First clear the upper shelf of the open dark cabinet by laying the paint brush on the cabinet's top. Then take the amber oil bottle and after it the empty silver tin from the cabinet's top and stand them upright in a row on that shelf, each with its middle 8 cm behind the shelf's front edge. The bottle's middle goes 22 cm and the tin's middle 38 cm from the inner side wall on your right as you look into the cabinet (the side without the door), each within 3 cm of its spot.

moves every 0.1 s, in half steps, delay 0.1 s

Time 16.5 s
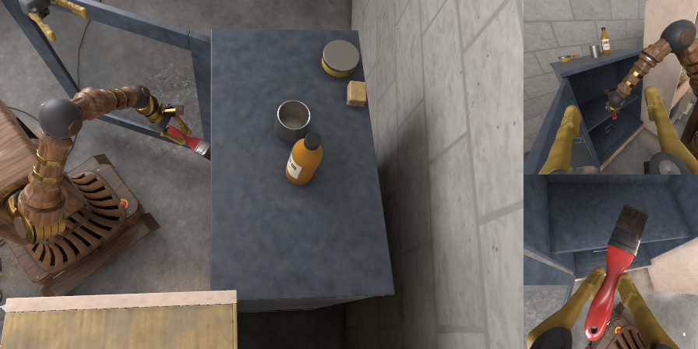C570 R456819392556580479464501407022e394724355 L386742436581512442444486418100e265751471

R427390470498494501500
R438400472500494500500
R449414473
R462430475500496500500
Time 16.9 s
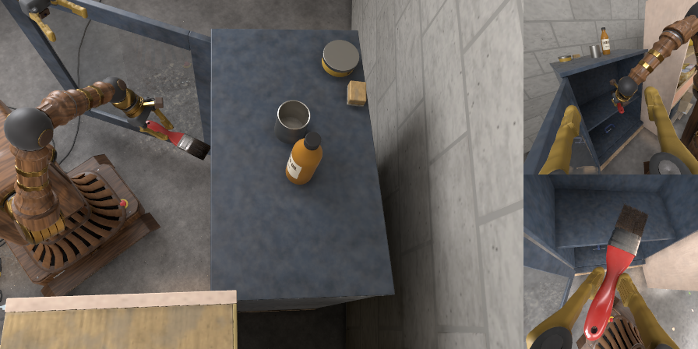C570 R445802387557580481468500405022e384713342 L386742436581512442444486418100e265751471

R472446481
R482464486e518498489
R490480493500498500500e523504502
R495490495
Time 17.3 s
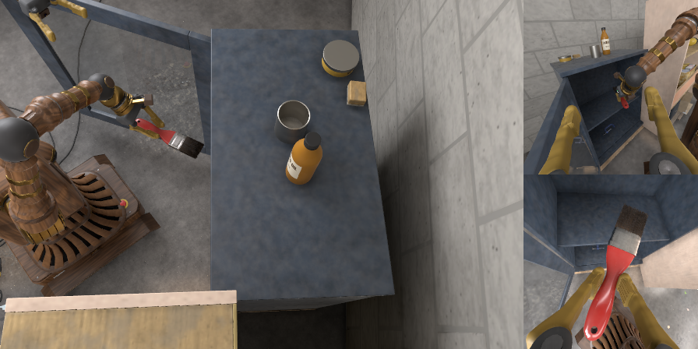C570 R440794385557580482469500405022e380709334 L386742436581512443444486418100e265751471

hold
hold
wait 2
R498492499e523506523 L498492499e521494507
R498482499e523496523 L498482499e521484507
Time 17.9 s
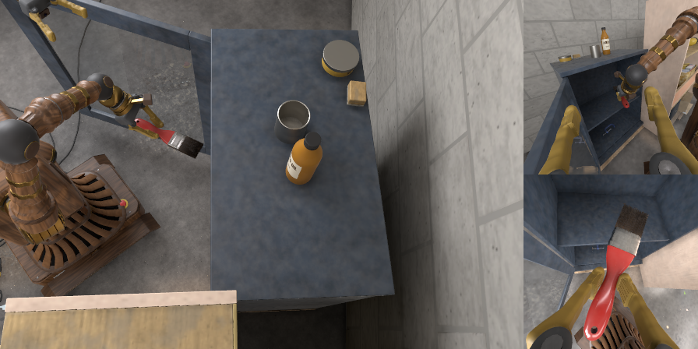C570 R440793384557580482470500405022e380708333 L386742436581512443444486418100e265751471

R498470499e523482523 L497470497e521470507
R498456499e523470523 L497456497e521456507
R498444499e522460521 L495444497e522446506
R498432499e521454517 L495432497e522438504
